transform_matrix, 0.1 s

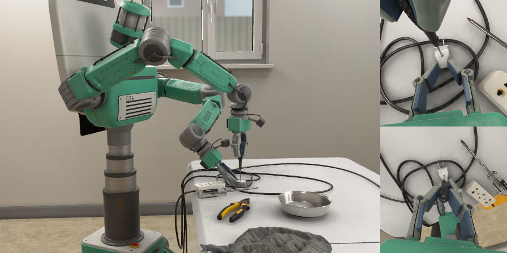R 583 -91 857, 1 0 -100, -31 -95 0, 16. L 559 -97 759, 68 14 -72, 20 -98 0, 17. Base. Camera 1001 -1444 1168, -41 90 -15, 91 41 -1
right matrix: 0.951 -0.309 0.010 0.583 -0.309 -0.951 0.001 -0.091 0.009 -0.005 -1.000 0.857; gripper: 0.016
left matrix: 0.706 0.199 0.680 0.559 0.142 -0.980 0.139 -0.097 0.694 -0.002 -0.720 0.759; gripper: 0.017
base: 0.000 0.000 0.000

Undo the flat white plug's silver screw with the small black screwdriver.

right matrix: 0.983 0.182 -0.002 0.582 0.182 -0.983 0.004 -0.093 -0.001 -0.005 -1.000 0.854; gripper: 0.008
left gripper: 0.010
